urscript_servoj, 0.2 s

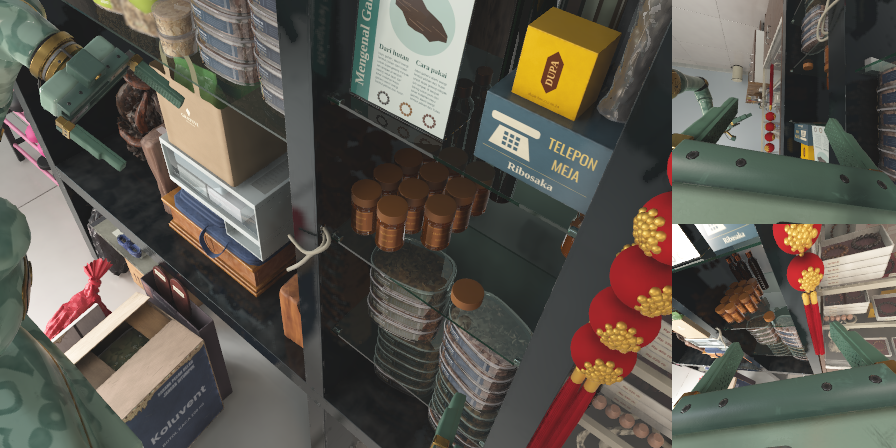R joints 15 71 59 122 -120 116 -23, 356 -434 1331, 84 30 -45, 28 -95 -11, 110. L joints 90 54 -31 118 -92 94 -39, 381 146 1351, 26 -82 -52, 97 19 18, 110. Torso joints 354. Camera 81 -466 1871, 49 45 -74, 68 -74 0
servoj([0.2586, 1.2313, 1.0231, 2.1351, -2.0891, 2.0224, -0.4029]) # right
rq_move(0) # right
servoj([1.5667, 0.9495, -0.5430, 2.0666, -1.5988, 1.6463, -0.6728]) # left
rq_move(0) # left
set_torso([0.354])

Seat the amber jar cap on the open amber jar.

servoj([0.2608, 1.2627, 1.0632, 2.1189, -2.0659, 2.0374, -0.4010]) # right
servoj([1.6316, 0.9522, -0.5570, 2.0625, -1.5769, 1.6503, -0.6520]) # left
set_torso([0.333])
